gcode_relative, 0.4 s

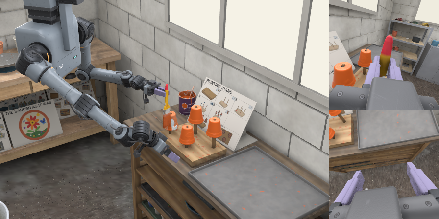R 734 -298 1177, 38 52 -76, 80 -59 0, 94. L 516 245 1172, 94 -35 0, -35 -94 0, 20. Base. Camera 1303 -1848 2300, -31 82 -48, 94 35 -1

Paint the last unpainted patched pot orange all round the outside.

T2 G91 G1 X12.7 Y-23.9 Z-19.7 A0.0 B0.0 C0.0 S0.1
